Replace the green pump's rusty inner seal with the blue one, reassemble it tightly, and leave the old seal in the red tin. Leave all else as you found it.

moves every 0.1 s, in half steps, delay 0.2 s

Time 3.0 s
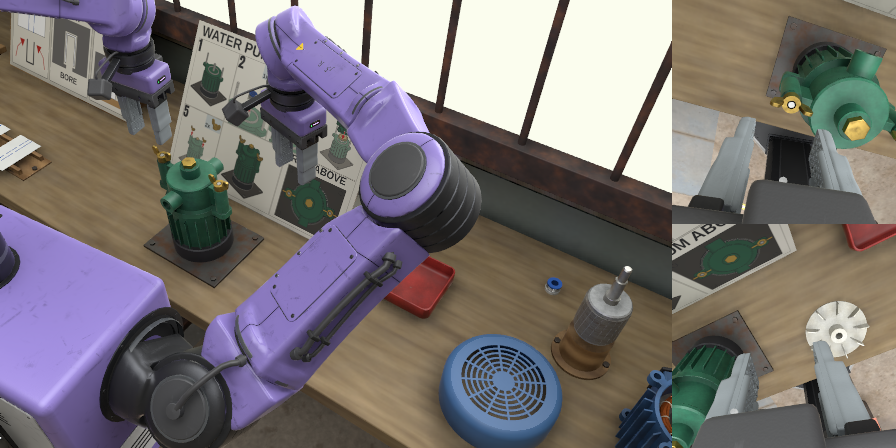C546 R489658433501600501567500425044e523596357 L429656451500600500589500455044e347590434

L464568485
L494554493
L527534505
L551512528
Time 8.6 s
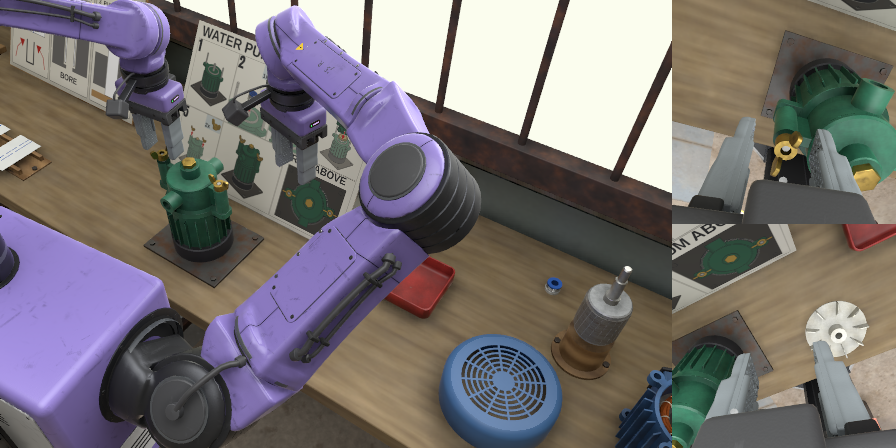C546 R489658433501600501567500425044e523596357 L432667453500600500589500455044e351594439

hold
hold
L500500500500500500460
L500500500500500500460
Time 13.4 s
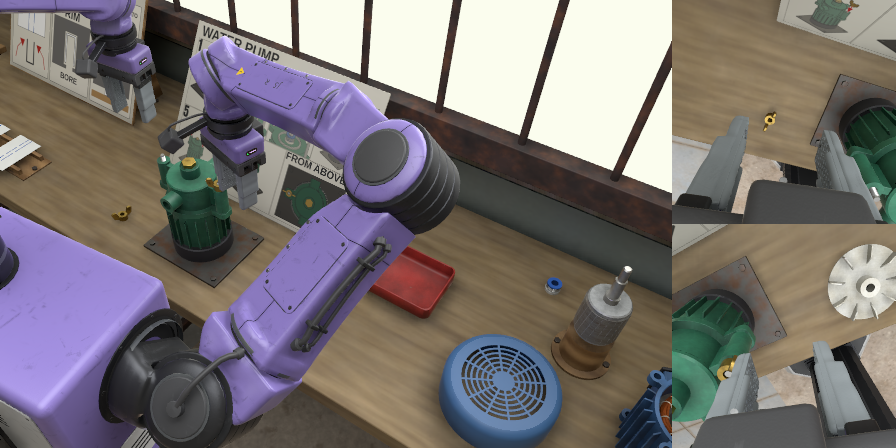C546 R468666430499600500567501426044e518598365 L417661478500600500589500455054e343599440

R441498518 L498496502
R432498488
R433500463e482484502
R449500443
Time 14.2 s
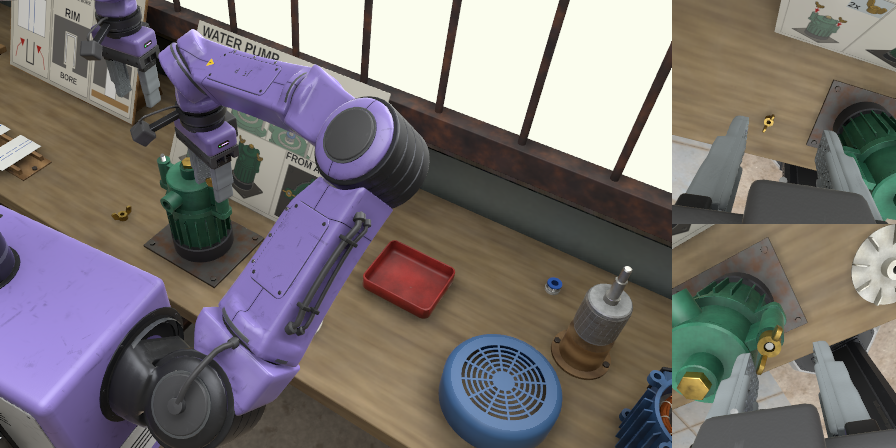C546 R456666428500600500567500425045e514595367 L417659480500600500589500455054e344598440

R569500506
R567500535
R555500556
R530500567500502498500
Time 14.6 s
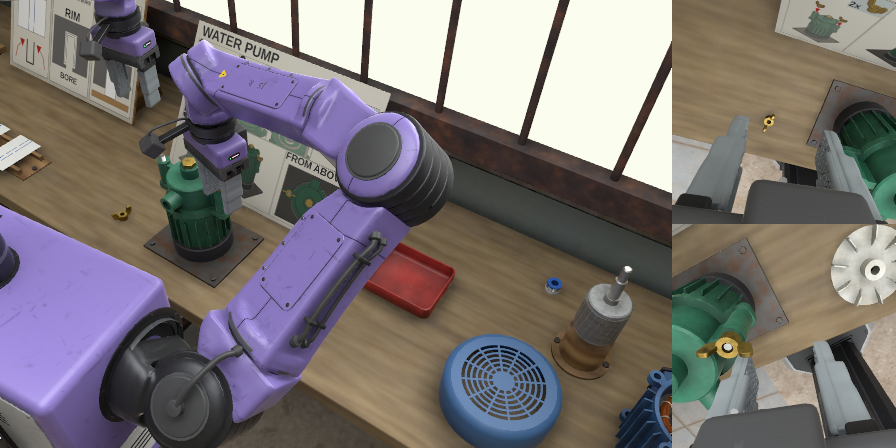C546 R463666425499600500567501426045e519596363 L417659480500600500589500455054e344598440

R501500563
R469498547
R446498524
R434498495
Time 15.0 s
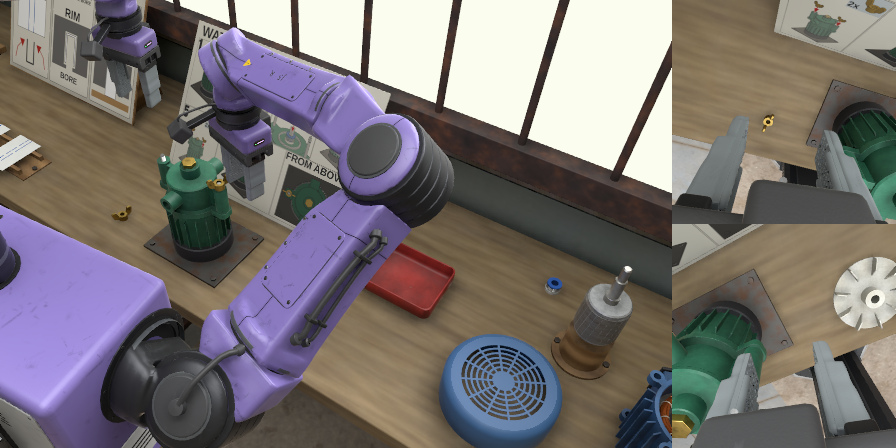C546 R468666434499600499566500425044e515598368 L418659480500600500589500455054e344598440

R432500469
R446500446
R463498432
R497498435
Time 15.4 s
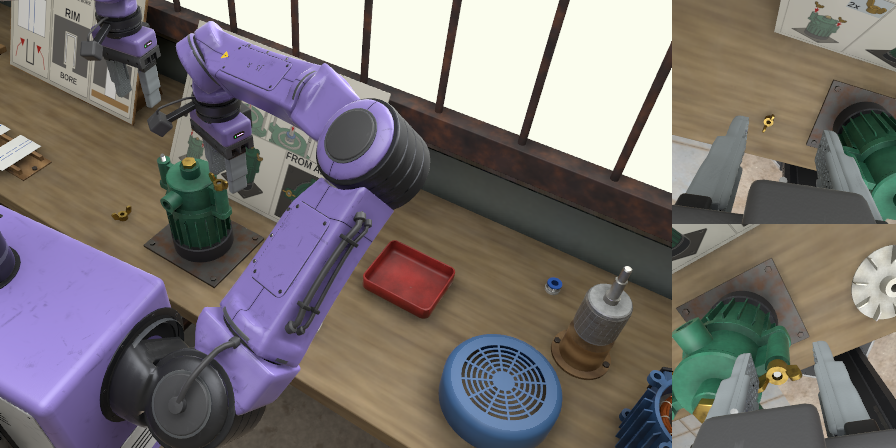C546 R459666434500600500566500425044e512597370 L418659480500600500589500455054e344598440

R526498448
R554500475
R567500500
R569500529
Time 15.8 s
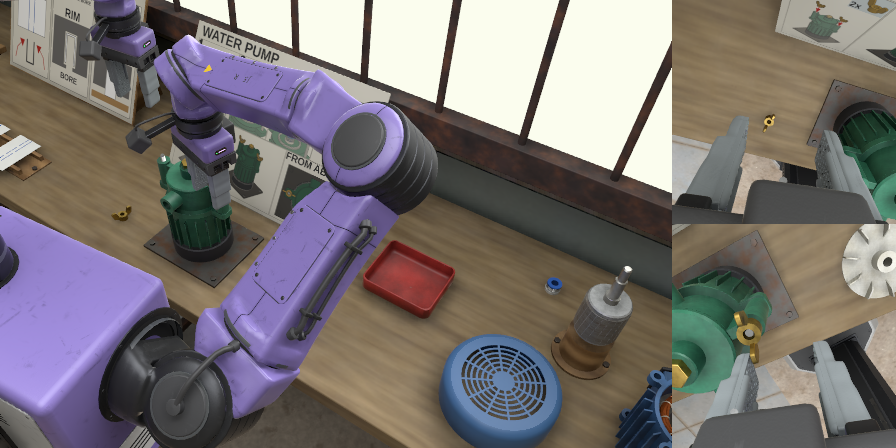C546 R458665425500600501566500425045e517596365 L417659480500600500589500455054e344598440

R560500551
R536500564 L502500500
R508500566
R476500550
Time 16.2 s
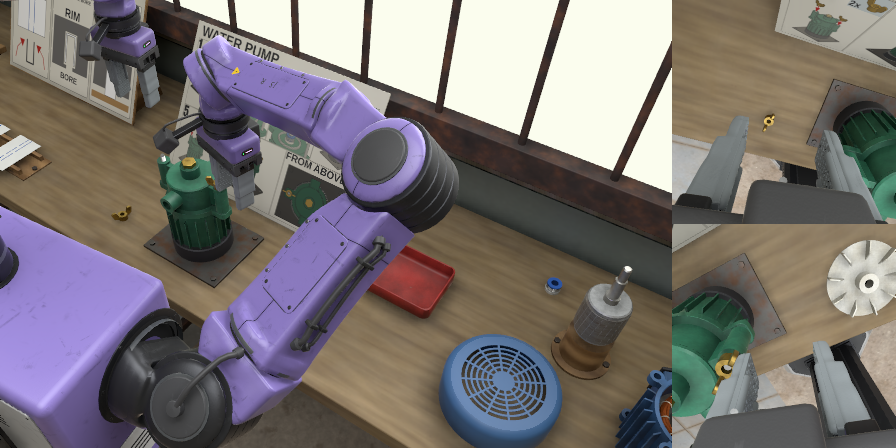C546 R468665429500600500566500425044e519598364 L418658479500600500589500455054e344598440

R451498531
R435498501e468490523
R430498476e477486509
R441500451e492484491
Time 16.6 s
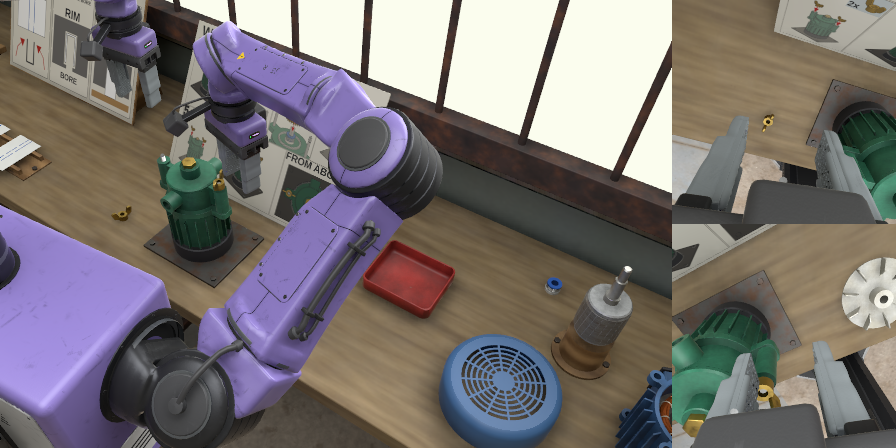C546 R465665436500600499566500425044e513598370 L418659480500600500589500455054e344598440

R457500441
R484500471
R504502509
R514512538
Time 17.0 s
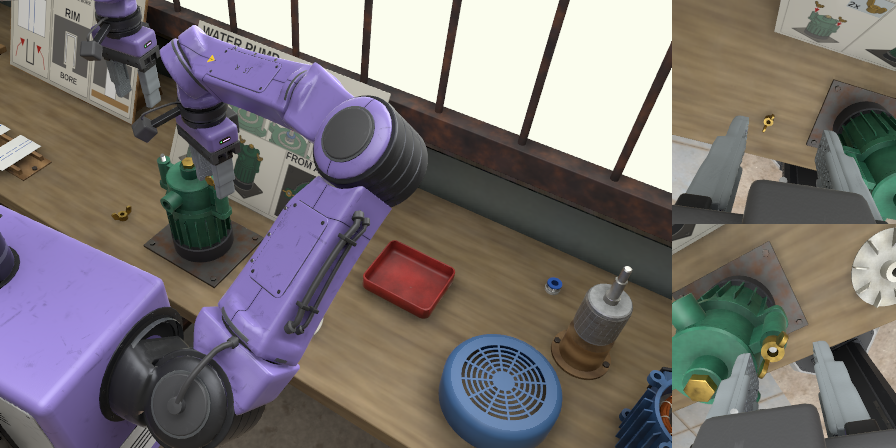C546 R456665430500600500566500425044e512596369 L417659480500600500589500455054e344598440

R513520544
R509520533
hold
hold
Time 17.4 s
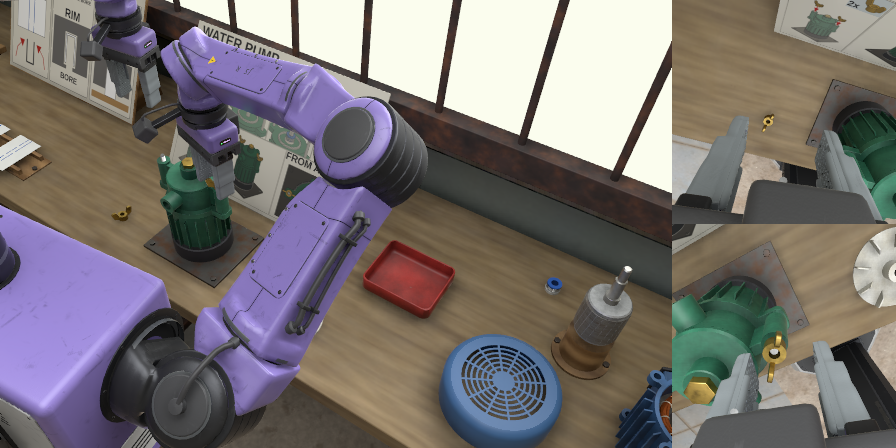C546 R457667434500600500566500425044e511597372 L418659480500600500589500455054e344598440

hold
hold
R500500500500500500460
R500500500500500500460
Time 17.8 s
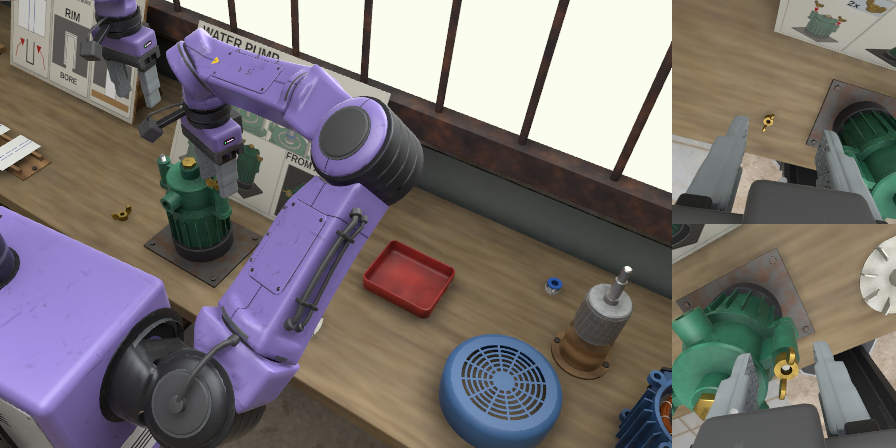C546 R458668435500600500566500425044e511598372 L418659480500600500589500455054e344598440

R500498500500500500461
R500498500
hold
hold
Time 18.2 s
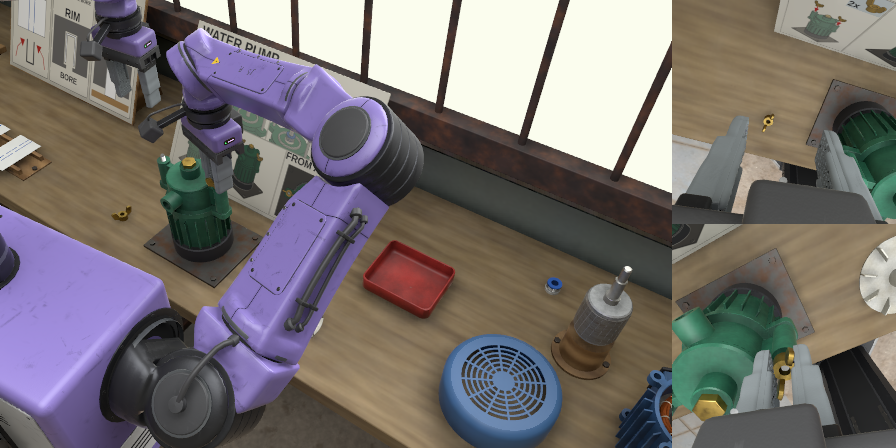C546 R458668435500600500566500425016e511598372 L418659480500600500589500455054e344598440

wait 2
R500490500
R504478497
R518466488
R538462476
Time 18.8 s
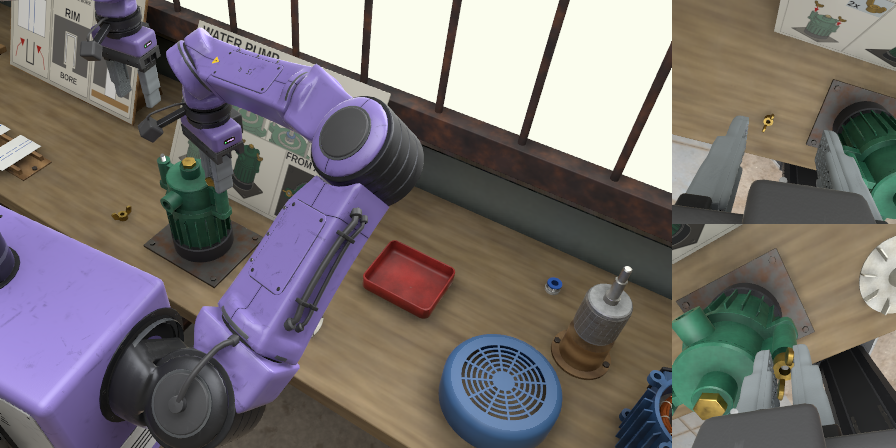C546 R458667435500600500566500425016e511597372 L418659480500600500589500455054e344598440

R566484456
R589514439
R606544429
R609562426
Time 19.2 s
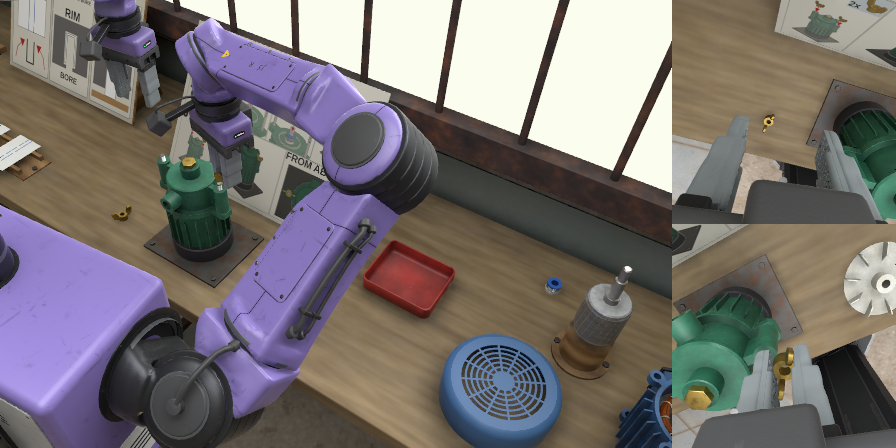C546 R466664430500600500566500425016e517596365 L418659480500600500589500455054e344598440

R609572424
R607576425 L502500498
R607578425 L512500481
R607580427 L529498461
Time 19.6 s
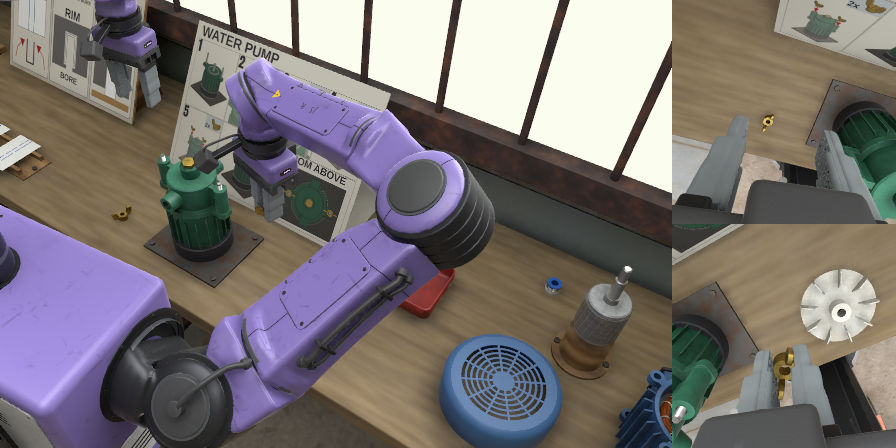C546 R483673419499600500566501425016e529602351 L418659480500600500589500455054e344598440

R605582427 L551496432e523482493
R606586429 L569496408e535474491
R602588430 L580498392e547470488
R598594433 L584498384e556466484
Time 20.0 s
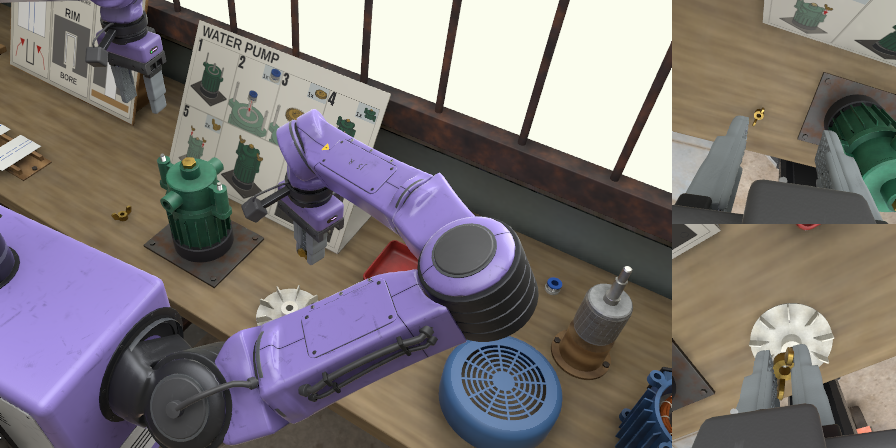C546 R499686409499600500566501425016e538610337 L424658472500600500589500455054e347596439

R586602441 L586502382e561468481
R569610451 L584504384e565470480
R546604468 L573510399
R525586483 L559512418
